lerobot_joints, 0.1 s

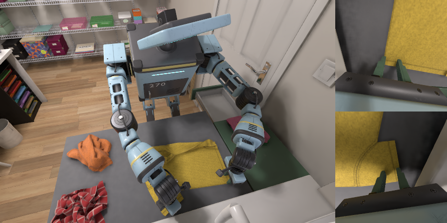R joints 105 4 -85 32 -101 80 -87, 672 -123 778, 0 1 -100, 90 43 0, 30. L joints 103 24 -86 62 79 -81 -57, 627 190 777, 0 0 -100, -99 11 0, 30. Torso joints 388. Base. Camera 836 -162 1553, -67 16 -73, 23 97 0
{"right_j1.pos": 104.6, "right_j2.pos": 3.6, "right_j3.pos": -84.8, "right_j4.pos": 31.8, "right_j5.pos": -100.7, "right_j6.pos": 80.4, "right_j7.pos": -87.3, "right_grip.pos": 27, "left_j1.pos": 102.9, "left_j2.pos": 23.8, "left_j3.pos": -85.9, "left_j4.pos": 62.4, "left_j5.pos": 78.6, "left_j6.pos": -81.4, "left_j7.pos": -57.3, "left_grip.pos": 27, "t1.pos": 387.7, "forward.pos": 0.0, "left.pos": 0.0, "turn_left.pos": 0.0}

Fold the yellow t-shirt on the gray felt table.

{"right_j1.pos": 104.4, "right_j2.pos": 3.4, "right_j3.pos": -84.8, "right_j4.pos": 31.4, "right_j5.pos": -100.7, "right_j6.pos": 80.1, "right_j7.pos": -87.5, "right_grip.pos": 27, "left_j1.pos": 102.7, "left_j2.pos": 23.7, "left_j3.pos": -85.9, "left_j4.pos": 62.2, "left_j5.pos": 78.5, "left_j6.pos": -81.2, "left_j7.pos": -57.3, "left_grip.pos": 27, "t1.pos": 387.7, "forward.pos": 0.1, "left.pos": 0.1, "turn_left.pos": 0.0}
